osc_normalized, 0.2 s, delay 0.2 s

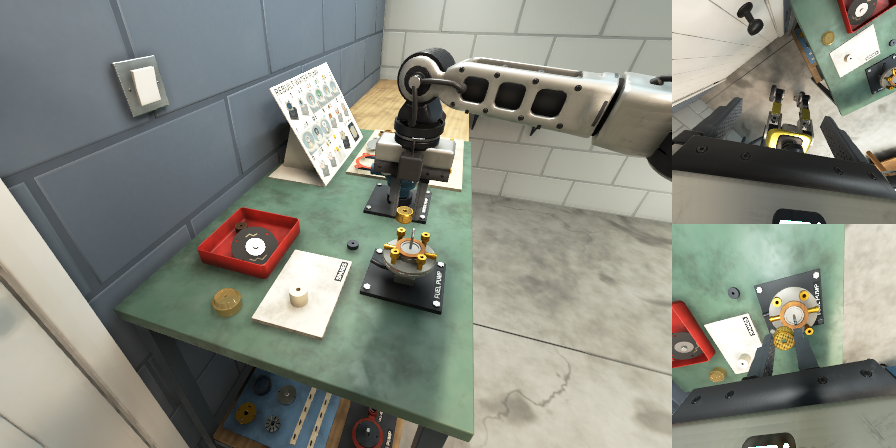R 473 -332 166, 1 0 -100, -70 -72 -1, 27. L 380 135 458, 0 0 -100, 0 -100 0, 110. Base. Head -25 36. Camera 119 -37 460, 73 -34 -59, -42 -91 0

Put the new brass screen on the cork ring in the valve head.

[-0.002, -0.005, -0.035, 0.000, 0.000, 0.000, 0.55, 0.000, 0.000, 0.000, 0.000, 0.000, 0.000, -1.00, 0.000, 0.000, 0.000, 0.000, 0.000]
